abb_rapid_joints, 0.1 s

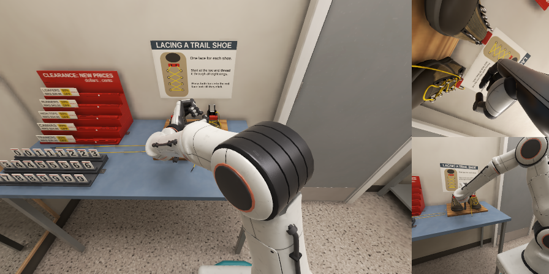R joints -40 17 109 -133 80 23, 692 174 190, 54 -84 -3, 84 53 9, 3, tips 24 49 155, 26 85 157, 9 61 105, -14 57 94, -30 56 84. Torso joints 309. Base. Camera 27 159 587, 78 1 -63, 2 -100 0
MoveAbsJ [-39.8,17.2,109.4,-133.0,80.4,23.3], vmax, fine, tool0;
g_MoveTo 3.3;
Set_thumb [24.4,48.7,154.9];
Set_index [26.1,85.0,156.5];
Set_middle [8.7,61.5,105.2];
Set_ring [-14.1,56.8,93.6];
Set_little [-30.2,56.0,84.2];
Set_torso [309.5];
Set_base [0.0,0.0,0.0];

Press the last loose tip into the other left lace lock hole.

Set_thumb [24.3,48.7,154.8];
Set_index [25.0,85.2,156.6];
Set_middle [8.6,61.6,105.5];
Set_ring [-14.1,57.3,93.2];
Set_little [-29.8,56.0,84.4];
